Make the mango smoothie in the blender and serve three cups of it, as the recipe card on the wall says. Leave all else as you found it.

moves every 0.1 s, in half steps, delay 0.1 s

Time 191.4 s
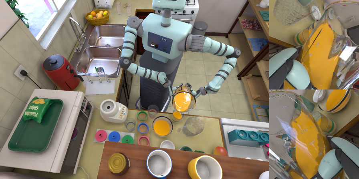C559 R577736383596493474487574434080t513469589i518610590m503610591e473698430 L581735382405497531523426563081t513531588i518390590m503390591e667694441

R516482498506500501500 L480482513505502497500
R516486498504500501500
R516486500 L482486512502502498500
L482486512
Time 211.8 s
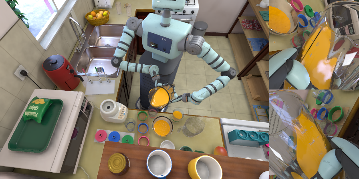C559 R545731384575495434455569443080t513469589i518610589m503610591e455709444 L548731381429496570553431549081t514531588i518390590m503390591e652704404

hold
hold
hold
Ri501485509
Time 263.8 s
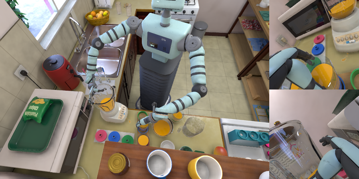C559 R427721373587496451451486414080t513469589i518610590m503610591e423680463 L503740331492598518591500542081t511510603i518414605m504420606e592696367

hold
hold
L500500502
L498506500
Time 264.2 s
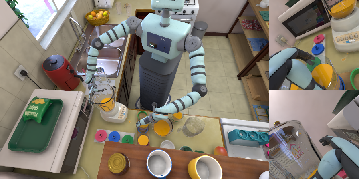C559 R427721373587496451451486414080t513469589i518610590m503610591e423680463 L503740330492598518591499542081t511510603i518414605m504420606e593696367

L498514498
L498522500
L500526502t502485503i499509502m500507500
L503526503
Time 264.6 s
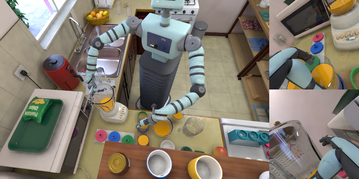C559 R427721373587496451451486414080t513469589i518610590m503610591e423680463 L502745330492598519591499542081t511510603i518414605m504420606e591698368

L503520503498500500500
L500510502
L500502502
L503498503
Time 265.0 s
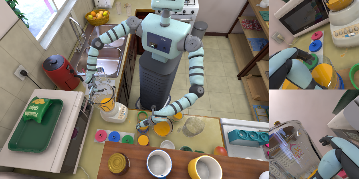C559 R427721373587496451451486414080t513469589i518610590m503610591e423680463 L502750330492598518591500542079t513509603i518415606m503420606e590701369

hold
hold
L502500502t499490503i499506502m501506500
Lt500497501i500502501m500502500
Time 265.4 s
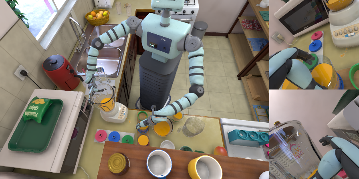C559 R427721373587496451451486414080t513469589i518610590m503610591e423680463 L502750330492598518591500542079t513509603i518415605m503420606e590701369

Lt500500501i500501500m500499500
Lt500499500i500501500m500498500
Lt500499500i500499500m500498500
Lt500498501i500499500m500497500
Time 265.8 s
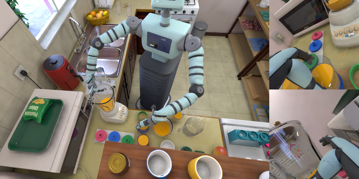C559 R427721373587496451451486414080t513469589i518610590m503610591e423680463 L502750330492598518591500542081t512515601i518413605m504419606e590701369

Lt501500500i500494497m500492500
Lt500505497i500489493m500486496
Lt499507495i500485490m500487495
Lt498506495i500493495
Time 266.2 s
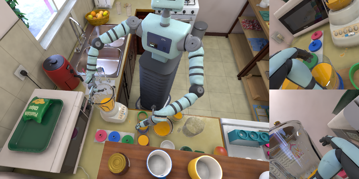C559 R427721373587496451451486414080t513469589i518610590m503610591e423680463 L502750330492598518591500542081t513516601i518408602m503411605e590701369

Lt500502499i500499500
Lt501499501i500504503
hold
Lt501498500
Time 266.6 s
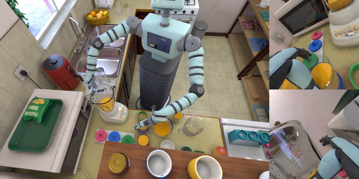C559 R427721373587496451451486414080t513469589i518610590m503610591e423680463 L502750330492598518591500542081t512520599i518402599m503403601e590701369

hold
hold
hold
L500494502
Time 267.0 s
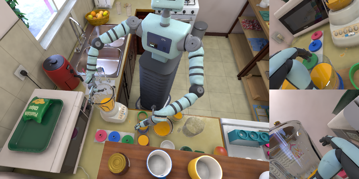C559 R427721373587496451451486414080t513469589i518610590m503610591e423680463 L502750330492598518591500542081t513518599i518403599m503403601e590701369

hold
hold
L502494502
L502488502
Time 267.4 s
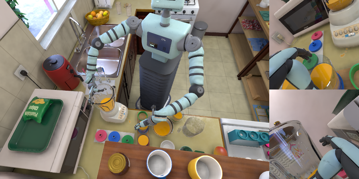C559 R427721373587496451451486414080t513469589i518610590m503610591e423680463 L502750330492598518591500542081t513518599i518403599m503403601e590701369

L502478502
L504464499
L506452499
L515448501500502500500
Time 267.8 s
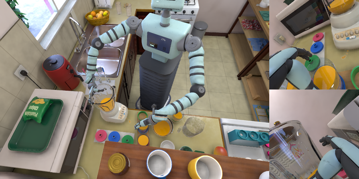C559 R427721373587496451451486414080t513469589i518610590m503610591e423680463 L503744329492598518591500542081t513518599i518403599m503403601e591699368

L528454506500506502500
L554470512498510502500
L578486519497516503500
L602498526497520503500
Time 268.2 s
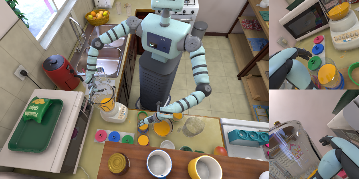C559 R427721373587496451451486414080t513469589i518610590m503610591e423680463 L511736331492598517593501537081t513518599i518403600m503403601e599695367

L620506530498522502500
L626506531500524502500
L626504531502524500500
L623502533502526498500
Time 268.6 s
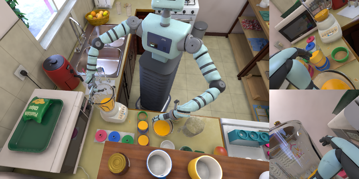C559 R427721373587496451451486414080t513469589i518610590m503610591e423680463 L537737337493598516598504521081t513518599i518403600m503403601e621695373

L619500534502526498500
L606498531503526497500
L588498527505524495500
L560498521505518495500
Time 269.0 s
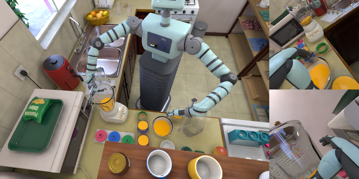C559 R427721373587496451451485414080t513469589i518610590m503610591e423680463 L561738344498598518600502502081t513518599i518403600m503403601e638690382

L534496515503512497500
L516498507
hold
hold
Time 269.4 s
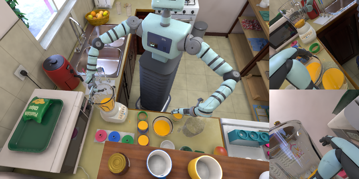C559 R427721373587496451451486414080t513469589i518610590m503610591e423680463 L568738346501598520600501495081t513518599i518403600m503403601e642687384

hold
hold
hold
L501498504
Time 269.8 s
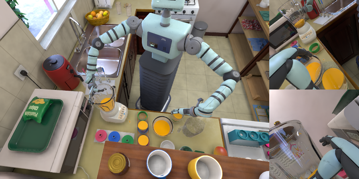C559 R427721373587496451451486414080t513469589i518610590m503610591e423680463 L568738346501598520600500495081t513518599i518403600m503403601e642687384

hold
hold
hold
L499506506
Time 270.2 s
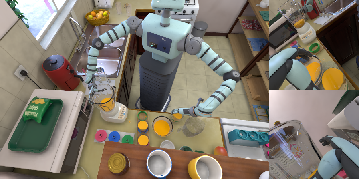C559 R427721373587496451451486414080t513469589i518610590m503610591e423680463 L568738346501598520600500495081t513518599i518403600m503403601e642687384

L500518510
L499532513
L499542513
L501540512
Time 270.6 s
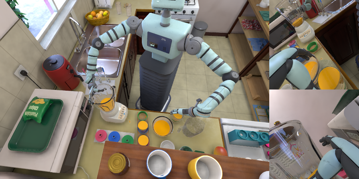C559 R427721373587496451451486414080t513469589i518610590m503610591e423680463 L568744348501598520600500494081t513518599i518403600m503403601e642690385

L500536510
L502526508
L501516506
L499506504
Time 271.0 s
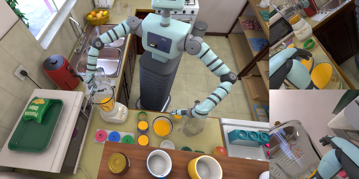C559 R427721373587496451451486414080t513469589i518610590m503610591e423680463 L568751349501598520600500494081t513518599i518403600m503403601e642694386

hold
hold
hold
hold
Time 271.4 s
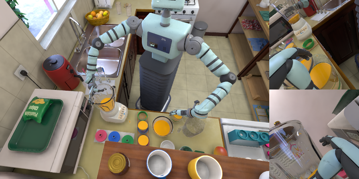C559 R427721373587496451451486414080t513469589i518610590m503610591e423680463 L568752349501598520600500495081t513518599i518403600m503403601e642695386

hold
L501498504t500498501i500503502m500504502
Lt500497502i500504503m500505503
Lt500497502i500505503m500505503
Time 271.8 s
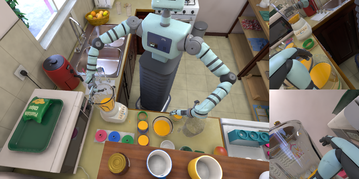C559 R427721373587496451451486414080t513469589i518610590m503610591e423680463 L568752349501598520600500495081t513518599i518404600m503404602e642695387

L500496502t500497502i500506503m500505503
Lt500497502i500507503m500505502
Lm500505501
Lt500495502i500499499m500505500
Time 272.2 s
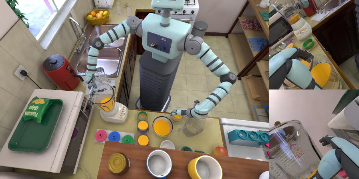C559 R427721373587496451451486414080t513469589i518610590m503610591e423680463 L568752349501598520600500495081t513515601i518409603m504410605e642695387

Lt500494502i500498499m500505500
Lt500498501m500505500
Lt500501500m500505500
Li500499500m500505500
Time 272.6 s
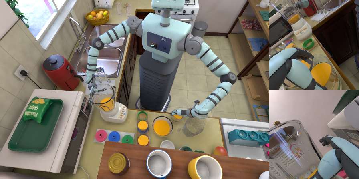C559 R428721373587496451451486414080t513469589i518610590m503610591e423680463 L568752349501598520600500495081t513511603i518409603m504416605e642695387

Lt500495502i500502501m500501501
Lt500487503i500507502m500502500
Lt500481504i499511503m500504500
Lt500482503m500506500
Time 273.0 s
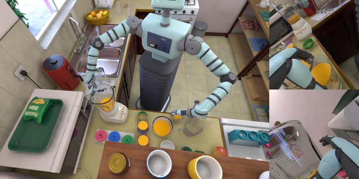C559 R427721373587496451451486414080t513469589i518610590m503610591e423680463 L568752349501598520600500495081t513509604i518411604m504417605e642695387

Lt500482503i500511503m500510500
Lt500484503m500511500
Li500512504
hold
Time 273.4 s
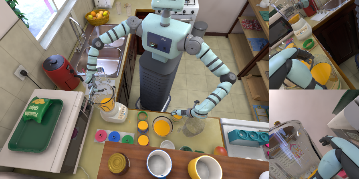C559 R427721373587496451451486414080t513469589i518610590m503610591e423680463 L568752349501598520600500495080t513507604i518412604m503417605e642695386

hold
hold
Li499512503m501508500
hold
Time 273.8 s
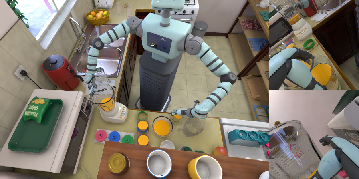C559 R427721373587496451451486414080t513469589i518610590m503610591e423680463 L568752349501598520600501495081t513509604i518411604m503418605e642695386

L501500504
L501492504
L501482504
L497464505
